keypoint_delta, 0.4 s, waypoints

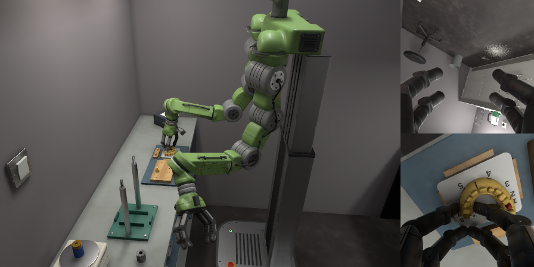R -162 882 1459, -12 99 6, -46 0 -89, 14, tips 18 -16 146, 18 15 146, -18 7 146, -18 -6 146. L 2 755 680, 23 65 -73, 83 26 50, 66, tips 18 41 147, 18 -41 147, -18 -41 147, -18 41 147. Base. Camera 1711, 1 48 88, 100 -1 0

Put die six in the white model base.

R500501500502501504498501496t500499500i500501500m500501500r500499500 L500500500504501502496499498t500500500i500500500m500500500r500500500 B500500500
